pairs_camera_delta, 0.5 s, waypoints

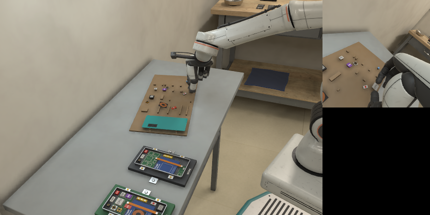R 125 -84 1271, -5 82 57, 0 -57 82, 11, tips 24 44 155, 25 90 156, 9 62 105, -14 57 94, -30 56 84. Base. Camera 706, -5 -82 -57

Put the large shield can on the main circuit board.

position x=+11 y=-2 z=+26 rotation rx=+0.9 ry=+10.9 rz=+6.3 grip=-1 thumb thumb_x=+0 thumb_y=+0 thumb_z=+0 index index_x=+0 index_y=+0 index_z=+0 middle middle_x=+0 middle_y=+0 middle_z=+0 ring ring_x=+0 ring_y=+0 ring_z=-1 little little_x=+0 little_y=+0 little_z=-1 | base forward=+0 left=+0 turn_left=+0.0
